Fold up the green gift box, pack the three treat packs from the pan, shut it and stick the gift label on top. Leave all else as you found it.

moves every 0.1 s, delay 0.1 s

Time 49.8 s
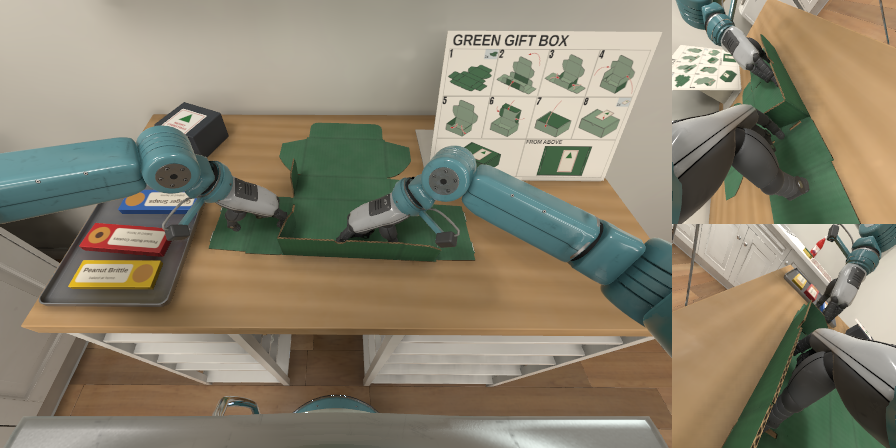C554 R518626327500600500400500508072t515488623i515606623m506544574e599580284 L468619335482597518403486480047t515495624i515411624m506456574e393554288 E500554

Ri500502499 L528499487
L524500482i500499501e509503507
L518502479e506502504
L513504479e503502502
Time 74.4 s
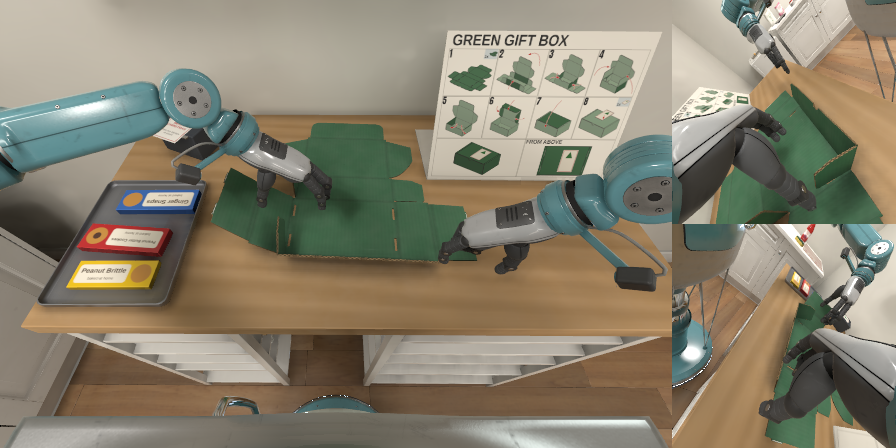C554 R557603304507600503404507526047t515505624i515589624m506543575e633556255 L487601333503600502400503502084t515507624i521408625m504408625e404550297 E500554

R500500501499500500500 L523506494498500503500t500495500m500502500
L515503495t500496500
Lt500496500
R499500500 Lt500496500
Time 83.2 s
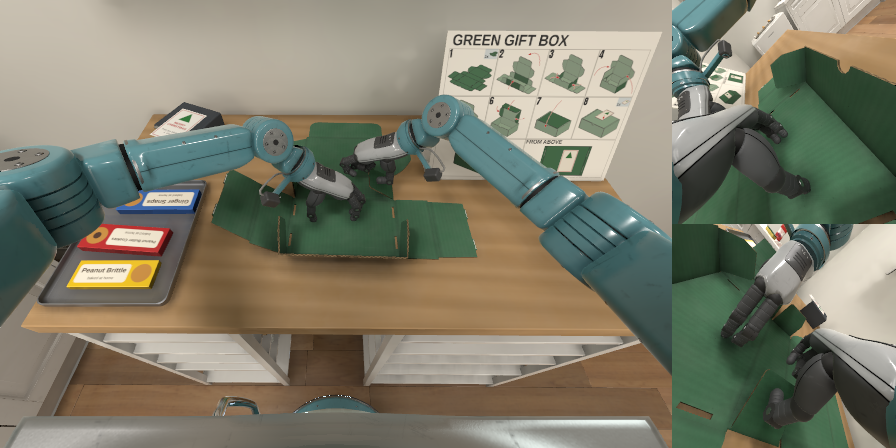C554 R518624368490599513403487523029t516516607i516577607m506543575e579576297 L502625345500600501400501491069t516496624i521412625m505412625e423561303 E500554

R495510501
R498492502
R498470501
R501458501
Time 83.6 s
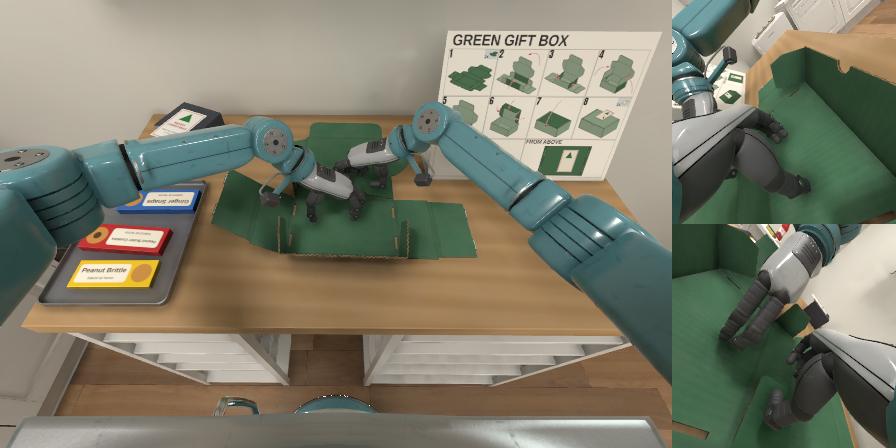C554 R516620368490599513403487523029t516516607i516577607m506543575e579575297 L502625345501600501400501491069t516496624i521412625m505413625e423561303 E500554

R507459500e516482505
R521468499t500501499
R538481497
R549492495t500501500
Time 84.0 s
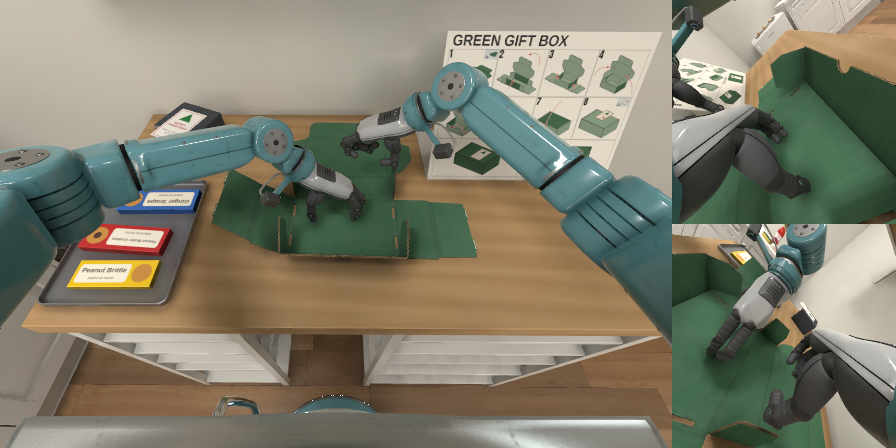C554 R525606367490599514403487523028t516517607i516577607m506543575e589569297 L502625345500600501400501491069t516496624i521412625m505412625e423561303 E500554

R552497492
R551501489500498500500
R548506483499497500500
R544511478499496500500
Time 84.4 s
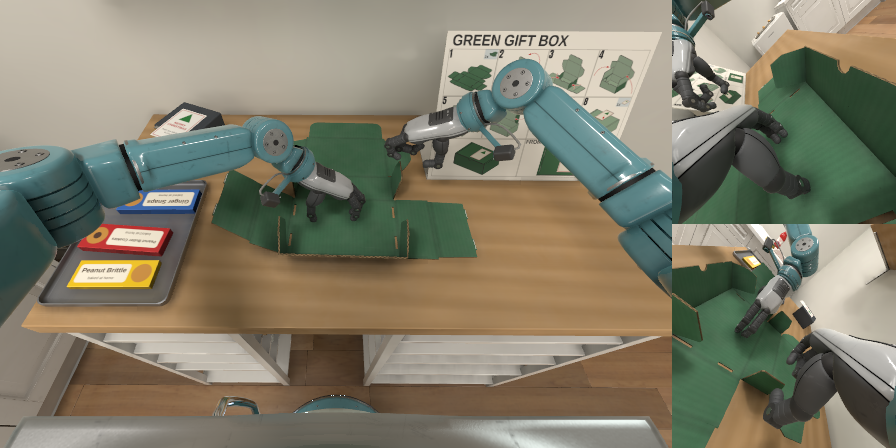C554 R546606361489599513403487520028t516517607i516577607m506543575e603570289 L502625345500600501400501491069t516496624i521412625m505412625e423561303 E500554

R540516473499494500500
R538520469500493500500
R537522467500493500500e528502469
R532523470499494500500e523500473
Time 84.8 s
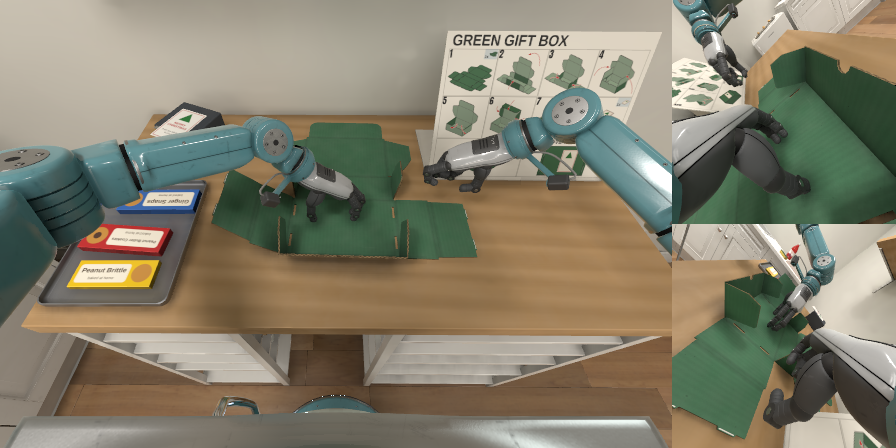C554 R563614348488598513402487511028t516517607i516577607m506543575e615572276 L502625345500600501400501491069t516496624i521412625m505412625e423561303 E500554

R523525476499496500500
R514526483499497500500
R506526490
R501521495
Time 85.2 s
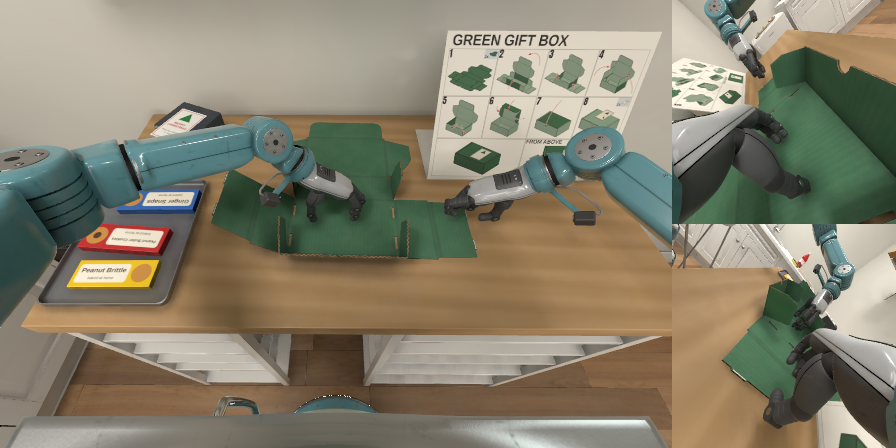C554 R570624340487599512401487507028t516517607i516577607m506543575e619574269 L502625345500600501400501491069t516496624i521412625m505412625e423561303 E500554

R499511498
hold
hold
hold
R500506502
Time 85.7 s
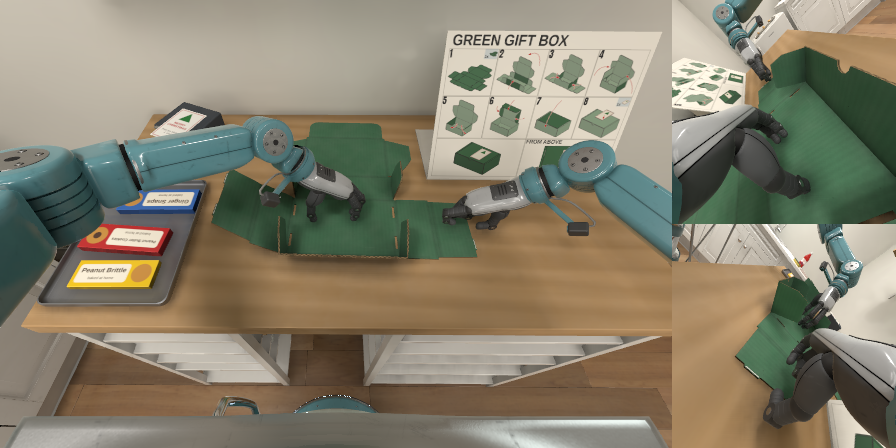C554 R569626339488599511401487507028t516517607i516577607m506543575e619575268 L502625345501600501400501491069t516496624i521412625m505412625e423561303 E500554

R499510502
R499510501
R499506501
R497503501
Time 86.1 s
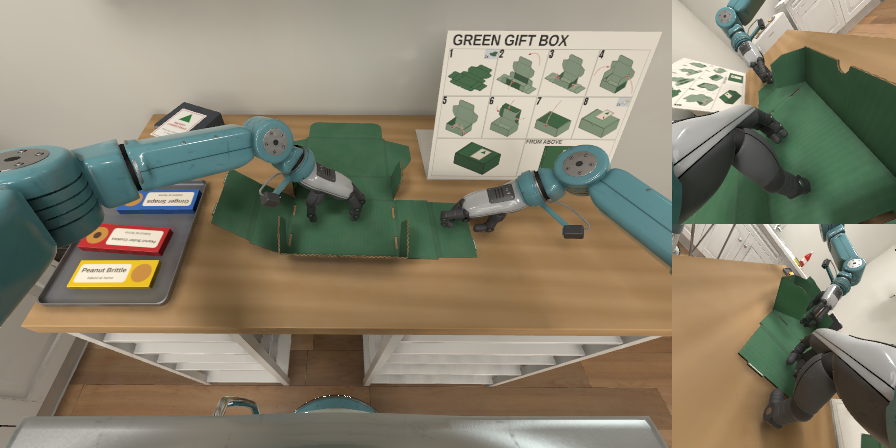C554 R569629339488599511401487507028t516517607i516577607m506543575e618576268 L502625345501600501400501491069t516496624i521412625m505412625e423561303 E500554

R494502501
R493502501
R494501501t501499500
R496499501
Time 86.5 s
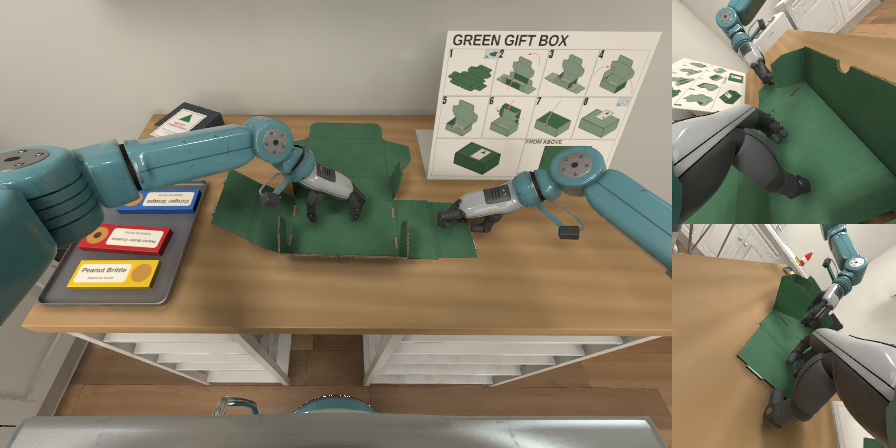C554 R568629339488599512401487507028t516517607i516577607m506543575e618576269 L502625345501600501400501491069t516496624i521412625m505412625e423561303 E500554

R498496501
R500496501
R503498501
R507501501
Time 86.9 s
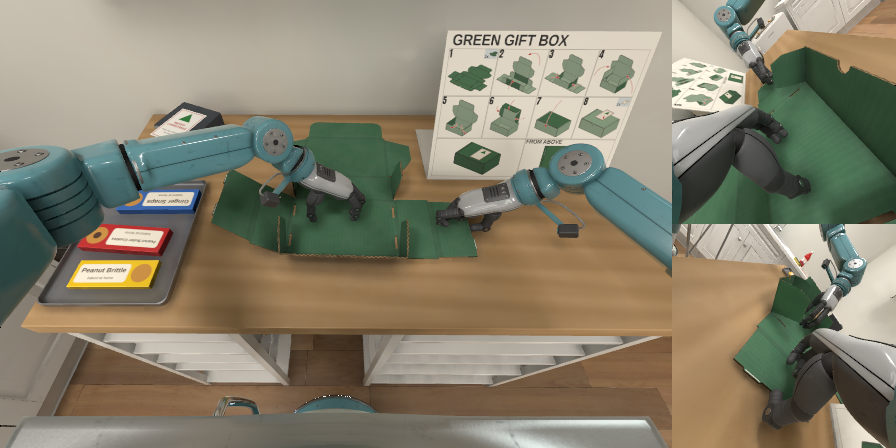C554 R567628339488599511401487507029t517516607i516577607m506543575e618576269 L502625345501600501400501491069t516496624i521412625m505413625e423561303 E500554

R509502501
R507503501
R504504501
R501504501
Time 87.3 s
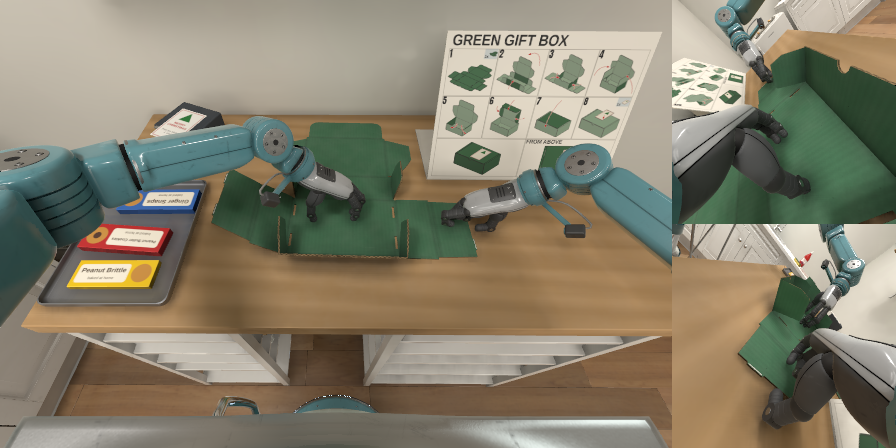C554 R570629339488599511401487507029t517516607i516577607m506543575e618576268 L502625345501600501400501491069t516496624i521412625m505413625e423561303 E500554

R498504501
hold
Rt499501500
hold
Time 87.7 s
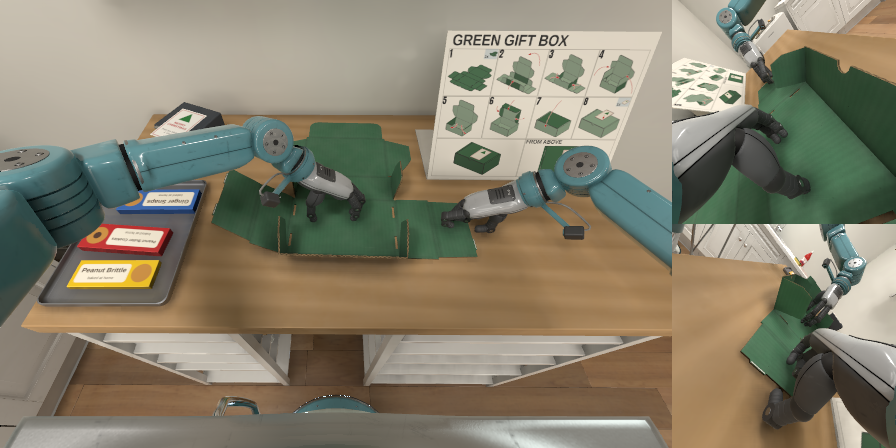C554 R570629339488599511401487507028t516517607i516577607m506543575e618576268 L502625345501600501400501491069t516496624i521412625m505413625e423561303 E500554

hold
R496502502
R493502502
R493502502
R495502501t500499500
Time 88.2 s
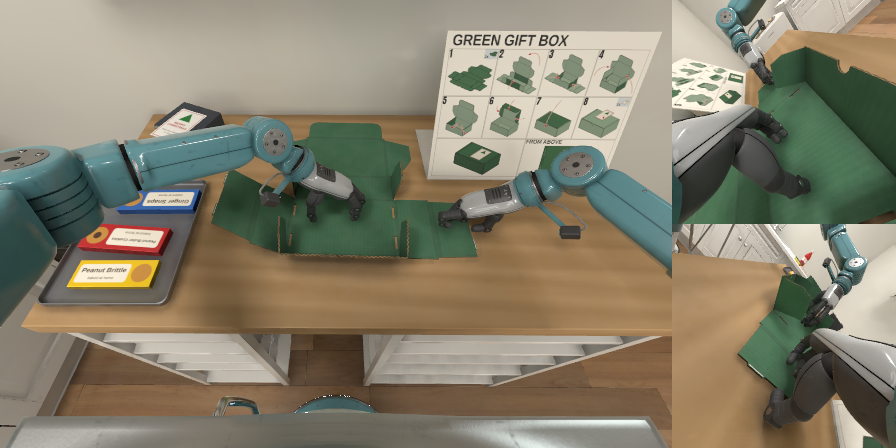C554 R568629339488599512401487507028t516517607i516577607m506543575e618577269 L502625345501600501400501491069t516496624i521412625m505412625e423561303 E500554

R495502501
R496501501
R497499501t501500500
R498496501
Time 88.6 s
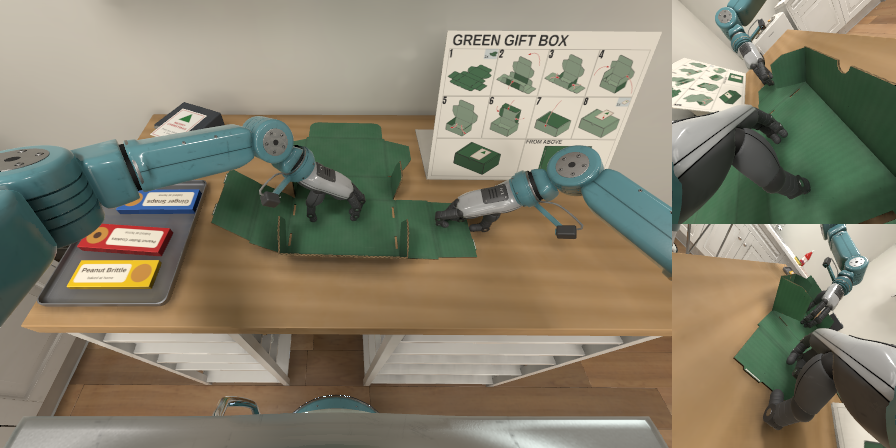C554 R567629339488599511401487507029t516516607i516577607m506543575e617577269 L502625345501600501400501491069t516496624i521412625m505413625e423561303 E500554

R498496501
hold
hold
R499500500t501502499
R501500500
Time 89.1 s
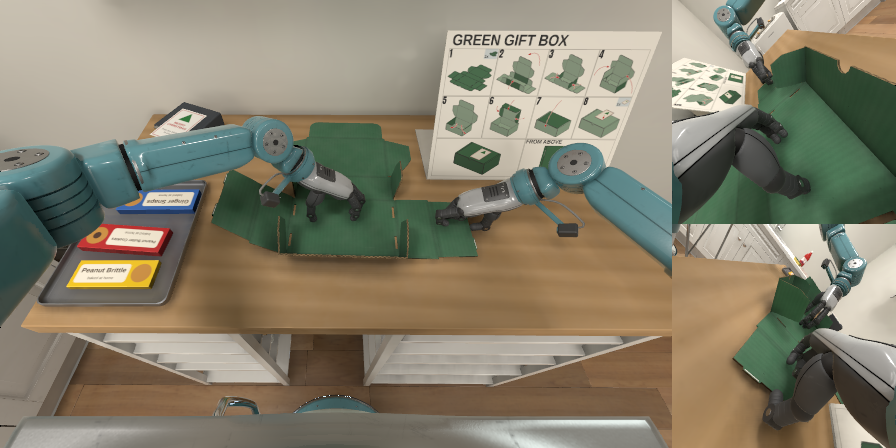C554 R567628339488599512401487507029t516516607i516577607m506543575e618576269 L502625345501600501400501491069t516496624i521412625m505413625e423561303 E500554

R505501500
R509501501t500501499
R508502501
R503504501t499499500
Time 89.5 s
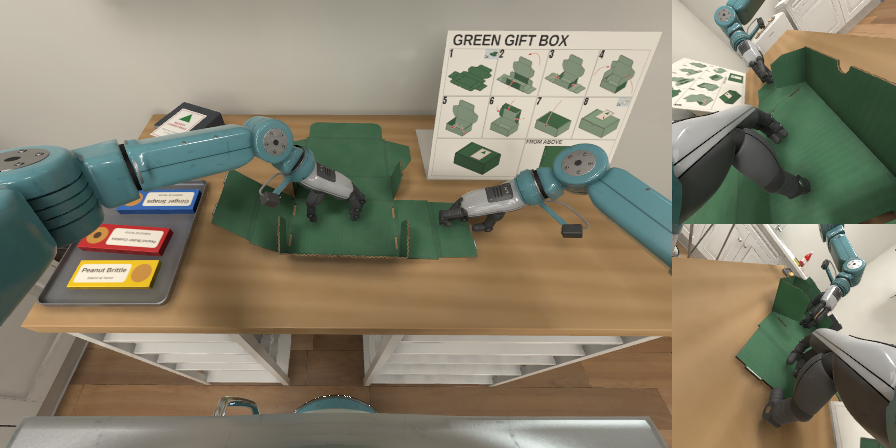C554 R569628339488599512401487507027t517518606i516577607m506543575e618576268 L502625345500600501400501491069t516496624i521412625m505413625e423561303 E500554

R499505501
R496505502
R494503502
R493502501
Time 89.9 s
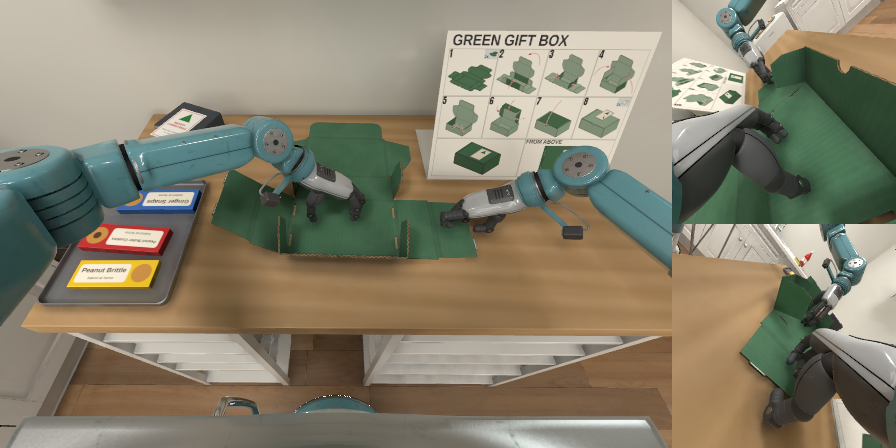C554 R569629339488599512401487507028t516517606i516577607m506543575e618577269 L502625345501600501400501491069t516496624i521412625m505413625e423561303 E500554

R493502501
R495501501
R496499501
R497496501t501500500
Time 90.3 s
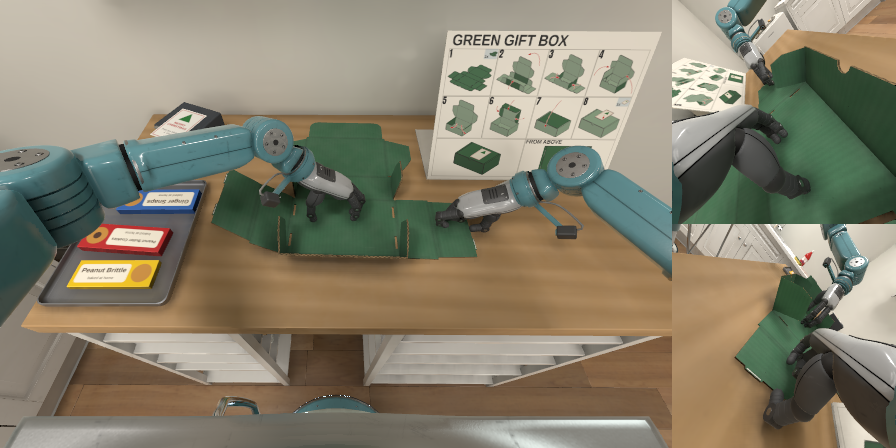C554 R567629339488599512401487507029t516517607i516577607m506543575e617577269 L502625345501600501400501491069t516496624i521412625m505413625e423561303 E500554

R499496501
R501498501
R505500501
R509501500
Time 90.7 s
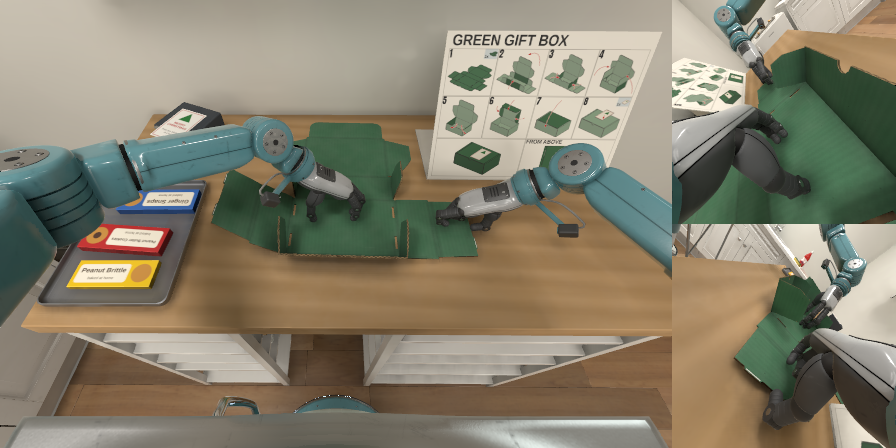C554 R567628339488599511401487507029t516516607i516577607m506543575e618576269 L502625345501600501400501491069t516496624i521412625m505413625e423561303 E500554

R507503500
R503504501
R500504502
R499504502
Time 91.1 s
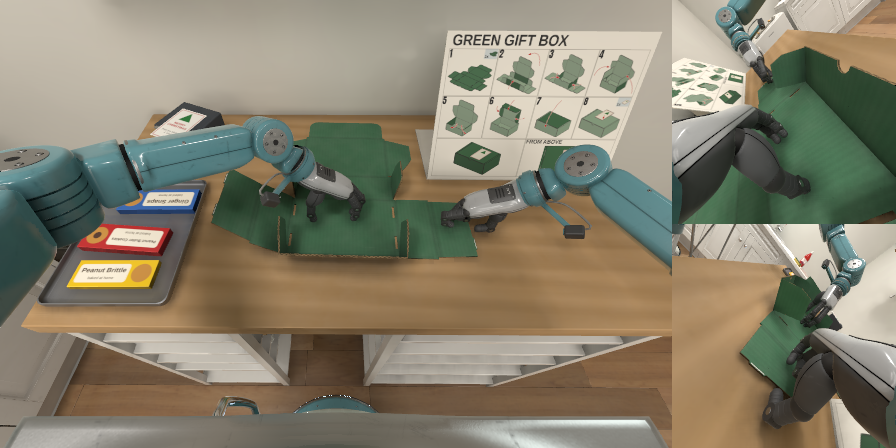C554 R569629339488599511401487507028t517517607i516577607m506543575e618577268 L502625345501600501400501491069t516496624i521412625m505412625e423561303 E500554

R499503501
Rt499500500
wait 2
R496502501
R493502502
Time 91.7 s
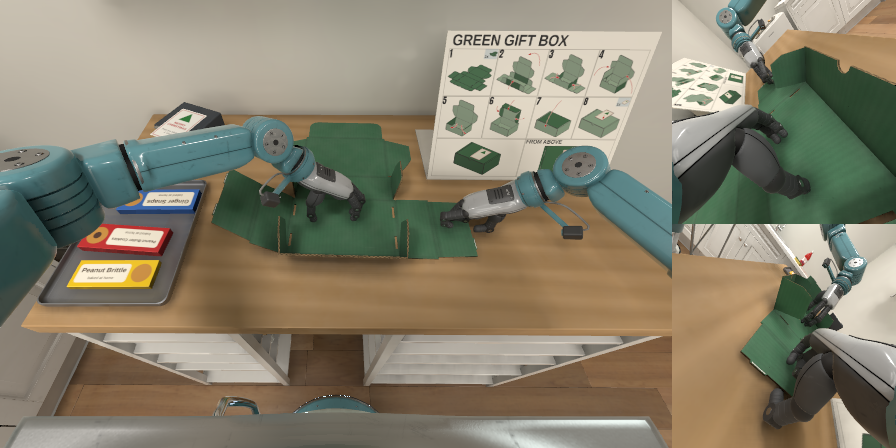C554 R569629339488599512401487507028t516517607i516577607m506543575e618577268 L502625345501600501400501491069t516496624i521412625m505412625e423561303 E500554

R492502502
R494502501
R496502501e501498501
R496501501
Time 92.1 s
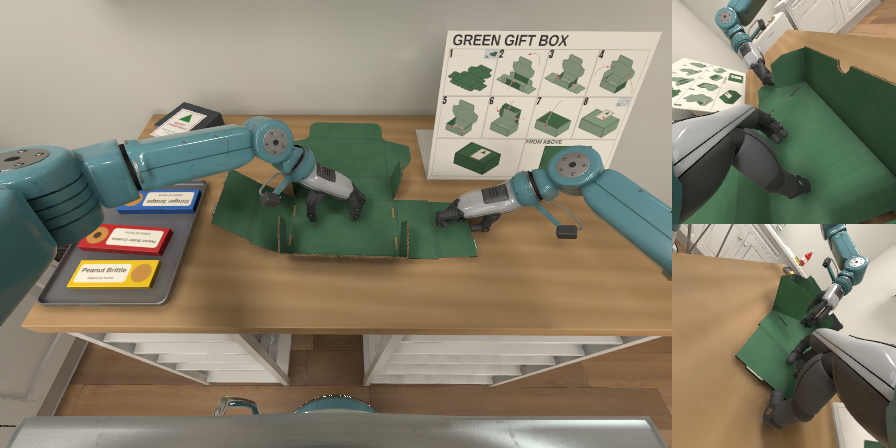C554 R567629339488599512401487507029t515516607i516577607m506543575e617577269 L502625345501600501400501491069t516496624i521412625m505413625e423561303 E500554

R496499501t501501500
R496496500
R497496500
hold
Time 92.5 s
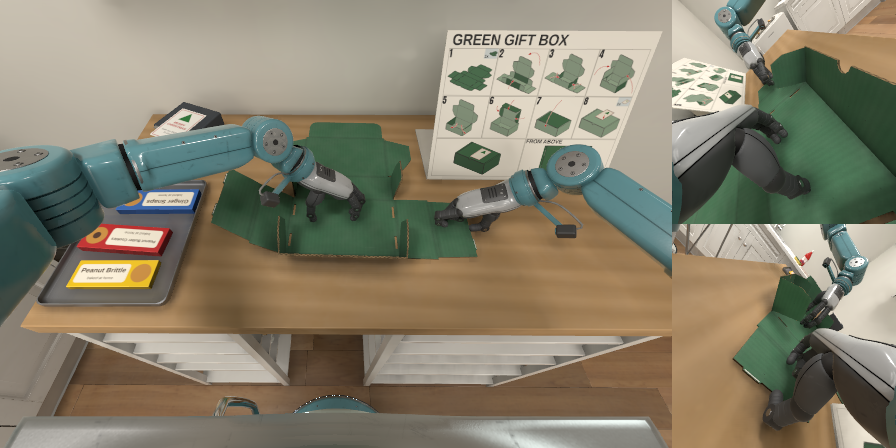C554 R566628339488599512401487507030t516516607i516577607m506543575e618576269 L502625345501600501400501491069t516497624i521412625m505413625e423561303 E500554

hold
R497500501t501503498
hold
R497496501
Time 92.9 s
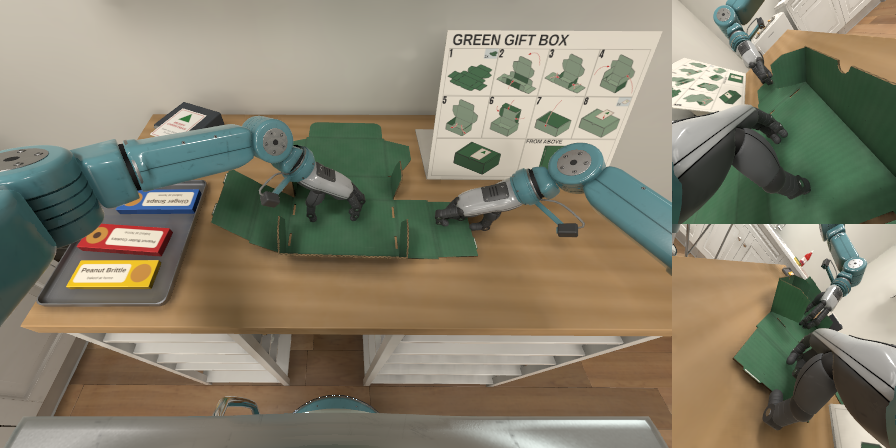C554 R566628339488599512401487507029t516516607i516577607m506543575e618576269 L502625345501600501400501491069t516497624i521412625m505413625e423561303 E500554

R495489500
R493481500
R491477501
R489475501
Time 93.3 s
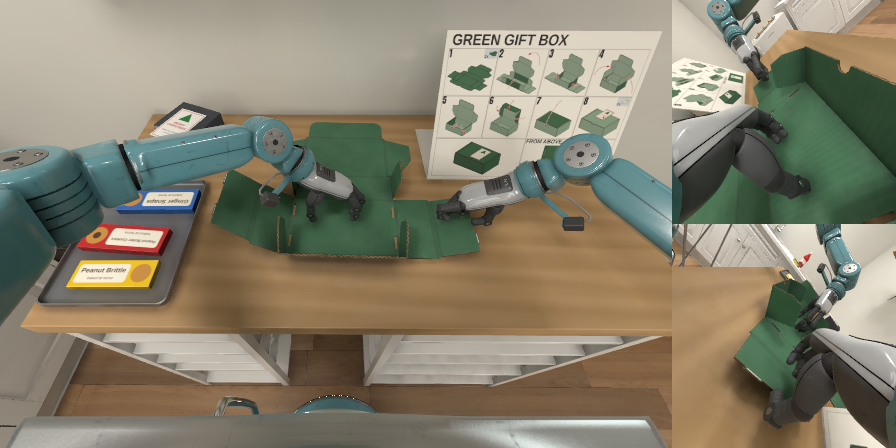C554 R565621339488599512401487507028t516517606i516577607m506543575e619574270 L502625345501600501400501491069t516497624i521412625m505413625e423561303 E500554

R485473501
R480470501
R474467501
R470467502
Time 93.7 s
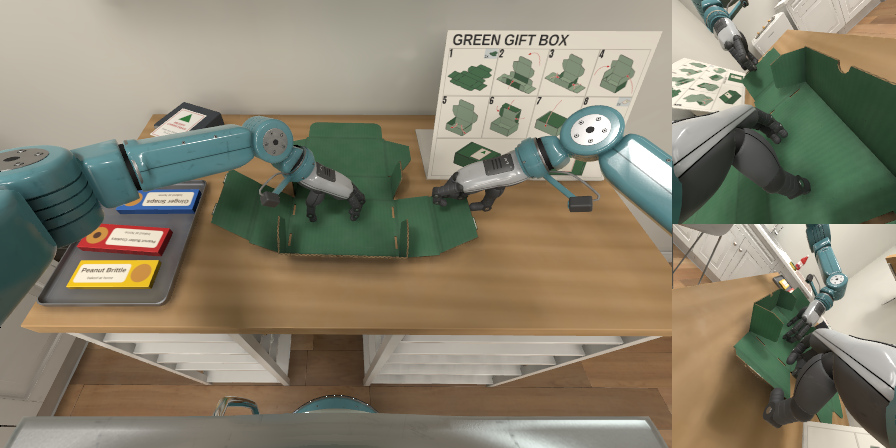C554 R558608340488599512401487507027t516518606i516577607m506543575e619571273 L502625345501600501400501491069t516497624i521412625m505413625e423561303 E500554

R468470502
R467476502
R467480502t500499500
R467486502
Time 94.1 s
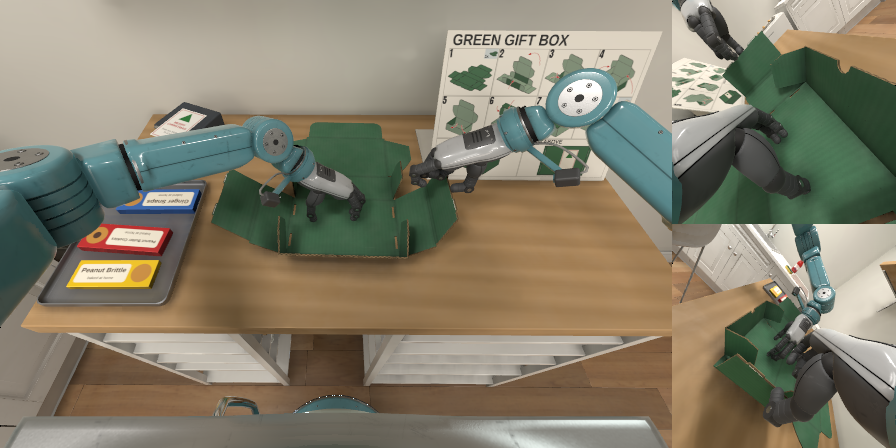C554 R544597340488599511401487507027t516518606i516577607m506543575e614569280 L502625345501600501400501491069t516496624i521412625m505413625e423561303 E500554

R467492502e485498516
R464499502t500499500
R461504503
R478504502
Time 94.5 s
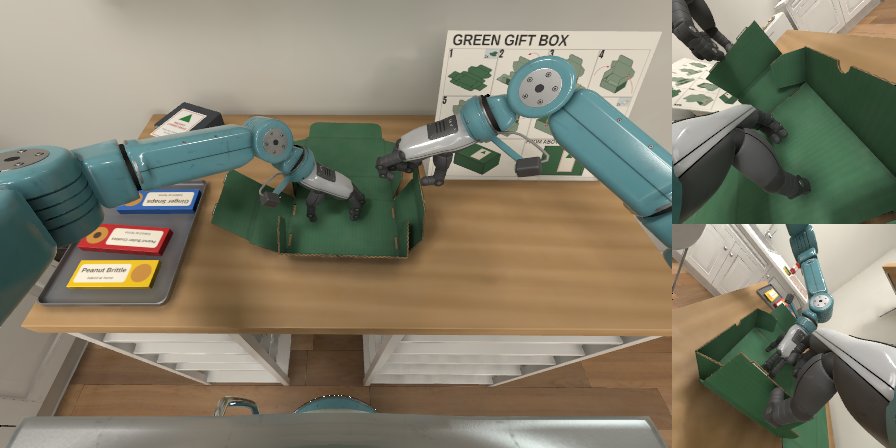C554 R529595340488599511401487507028t516517606i516577607m506543575e606570287 L502625345501600501400501491069t516496624i521412625m505413625e423561303 E500554

R512500501
R538499500
R547503500
R547502500t499499500
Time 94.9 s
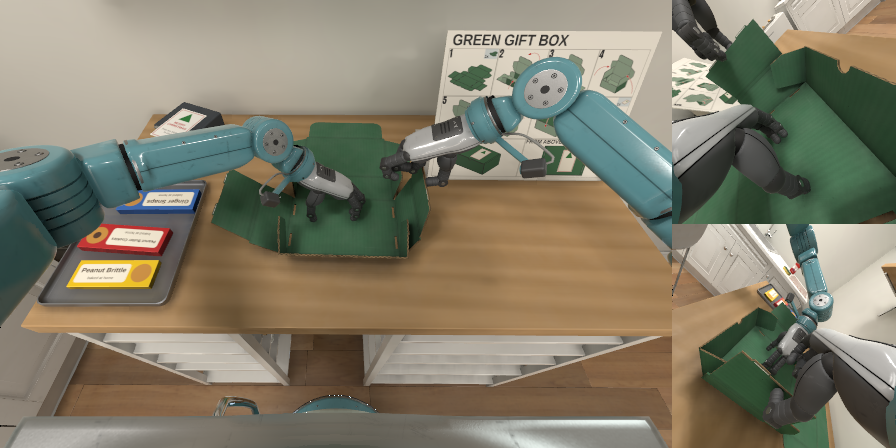C554 R540596340487599512401487507028t516517606i516577607m506543575e612569282 L502625345501600501400501491069t516496624i521412625m505413625e423561303 E500554

R548496500
R538493500
R518496500
Rt501500500
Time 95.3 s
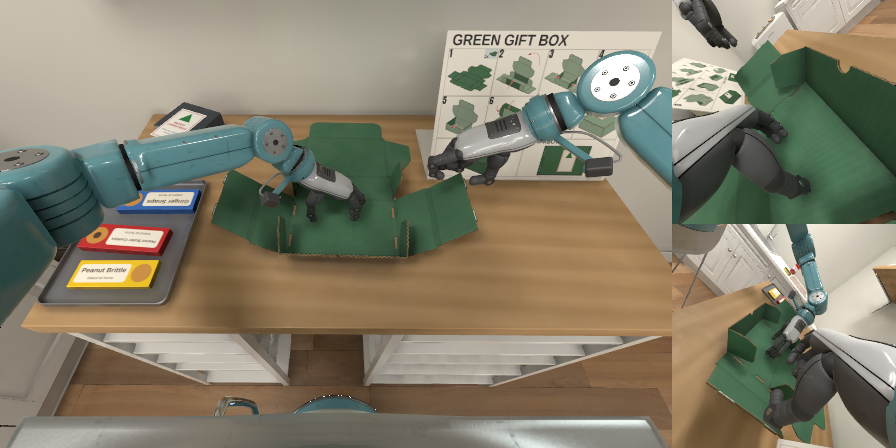C554 R555594339487598512401486507029t515516607i516577607m506543575e619566276 L502625345501600501400501491069t516496624i521412625m505413625e423561303 E500554

R500501502
R500501502
R498501505500500499500t500502500i500497501
R486505524501499496500t500505500i500495501
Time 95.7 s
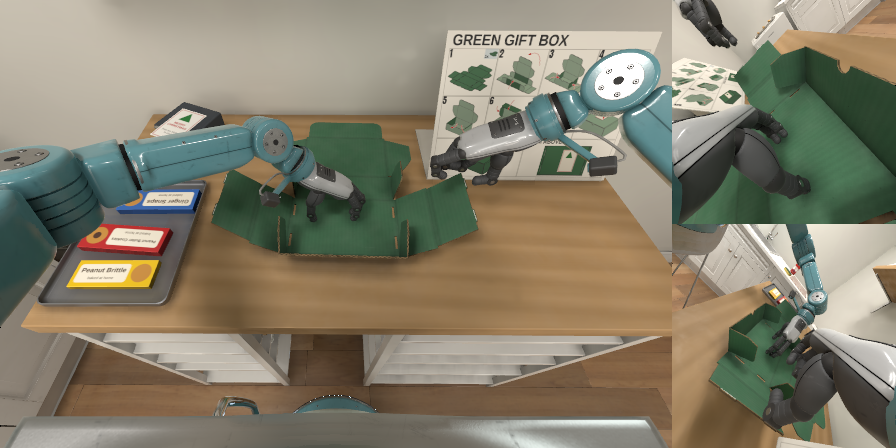C554 R555594340488599512401487507028t516517607i516576608m506543575e618566277 L502625345501600501400501491069t516496624i521412625m505413625e423561303 E500554

R474509545501498492500
R469512551501498491500t501504500i501497500
R472514546502499493500
R478517538502499495500t500502500
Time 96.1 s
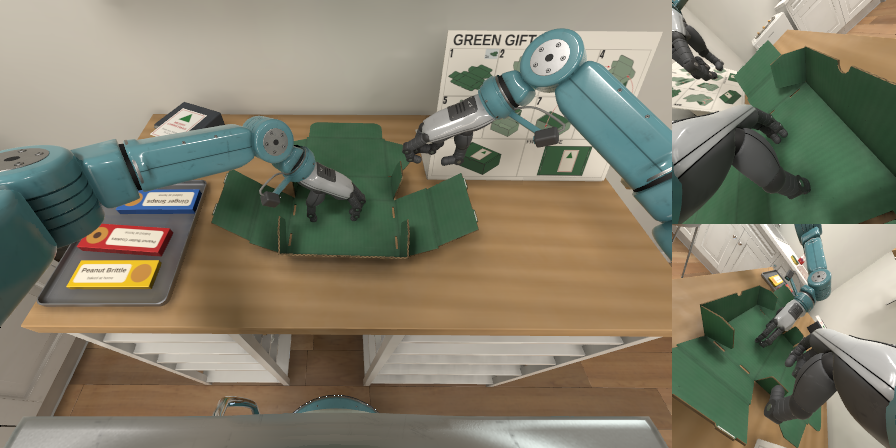C554 R544598358498599513400497504021t517522607i517571608m506543575e600565293 L502625345500600501400501491069t516496624i522412625m505412625e423561303 E500554

R481520531t499500499i500496498m500500499
R483523526t500498500i500499500
R486522523t500501499i500498499
R492514514t501501500i500501500
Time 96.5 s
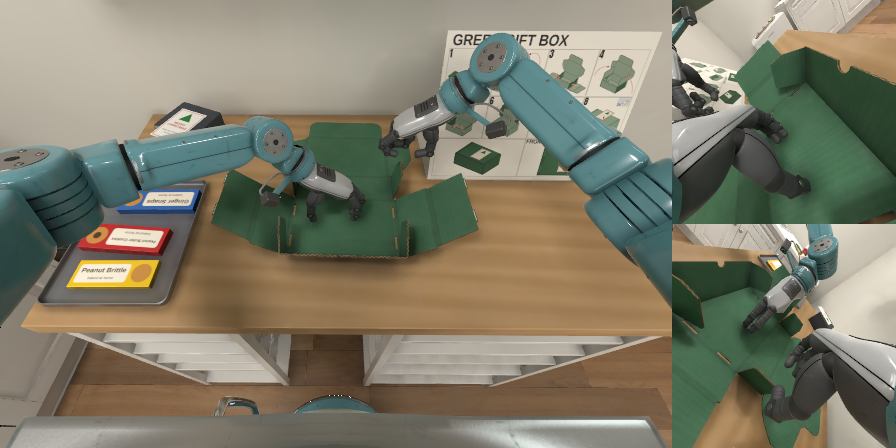C554 R537607370500599513400499503019t517522606i517569607m506543574e586564300 L502625345500600501400501491069t516496624i521412625m505413625e423561303 E500554

Rt500501500
hold
R501502501
hold
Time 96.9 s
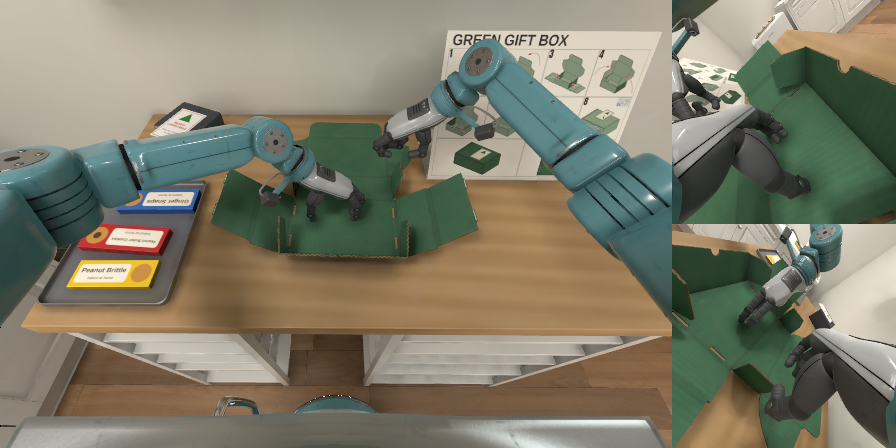C554 R536608371500599514400500504019t517523606i517570607m506543574e584564301 L502625345501600501400501491069t516496624i521412625m505413625e423561303 E500554

R500506502t500505500i500496500 L497512499
R500513502 L497513499
R500520502t501504500i501496501 L497514499
R500522502t501502500i501496501m500500501
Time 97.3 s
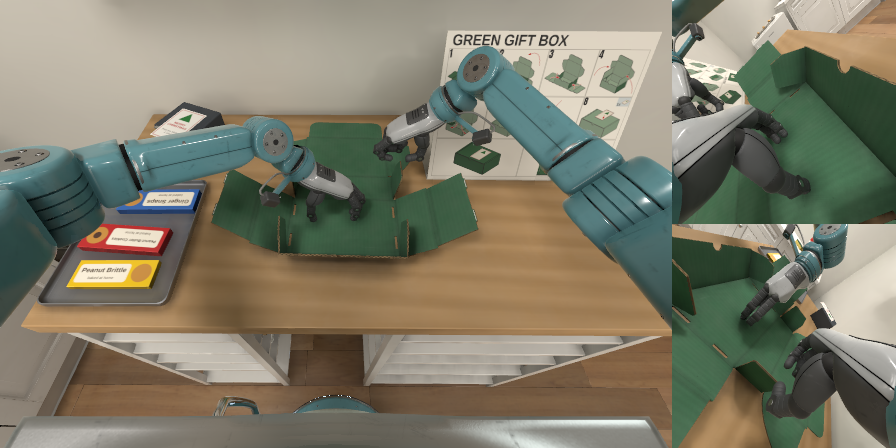C554 R537613371500599514400500504012t517527606i517566608m506543574e583566301 L502625345501600501400501491069t516496624i522412625m505413625e423561303 E500554

R500518502t501502500i501495500
R500509502t500502500i500495500
Rt500503500i500495500
Rt500503500i500495500
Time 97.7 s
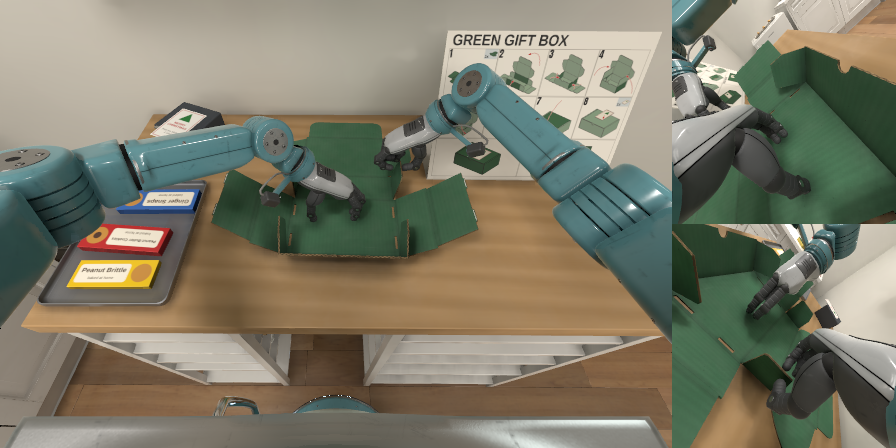C554 R537617371500599514400500504007t518530606i518560608m506543575e582567300 L502625345501600501400501491069t516497624i522412625m505413625e423561303 E500554

Rt500503500i501495500
Rt500503500i501495500
Rt500503500i501495500
Rt500503500i500495500
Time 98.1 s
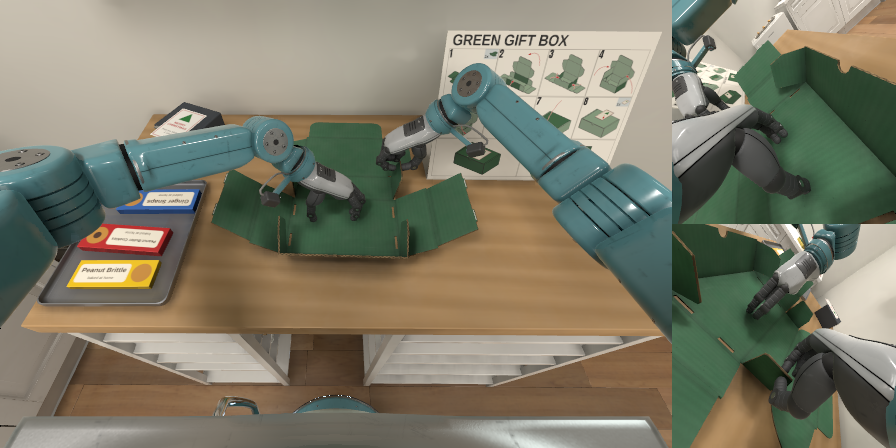C554 R537617371500599514400500504000t518534607i519554608m506543575e582567300 L502625345501600501400501491069t516497624i522412625m505413625e423561303 E500554

Rt500503500
Rt500504500
Rt500503498i501496497m500500499
Rt501510493i502489492m500500497
Rt502517488i504483486m500500497
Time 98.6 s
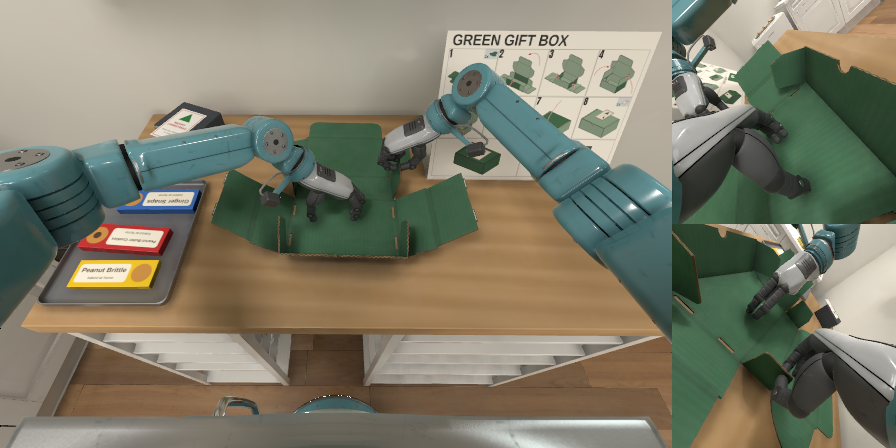C554 R537617371500599514400500504000t517537606i519552608m506543574e582567300 L502625345501600501400501491069t516497624i522412625m505413625e423561303 E500554

Rt503518487i504481485m500500497
R501501501t503519488i504480485m500500497
Rm500500497
R501500499501500499500m500500497e507499498
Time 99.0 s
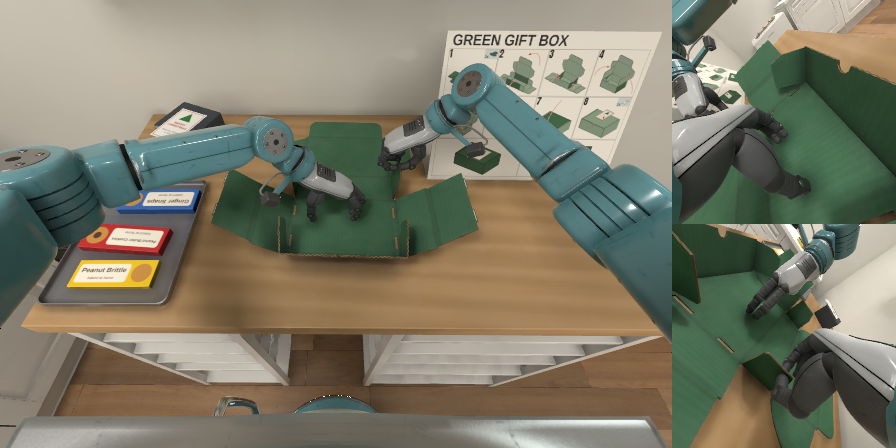C554 R536617371500599514400499503000t518537606i519551608m506543570e582567300 L502625345501600501400501491069t516497624i522412625m505413625e423561303 E500554

R501497496503500499500t503519487m500500497e515502494
R501495491505500499500e523506489
R501494487507501499500i505481484m500500497
R501495484507500500500
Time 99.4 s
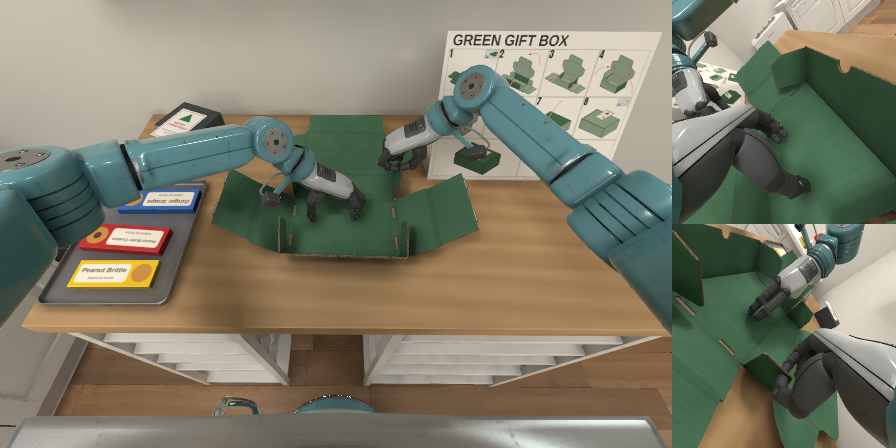C554 R536615369501598520400500503000t518537606i519551609m506543566e590569296 L502625345501600500400501491069t516497624i522412625m505413625e423561303 E500554

R500496482508500500500
R499497480508500500500m500501498 L496514499
R499500478508500499500
R499503478508500499500
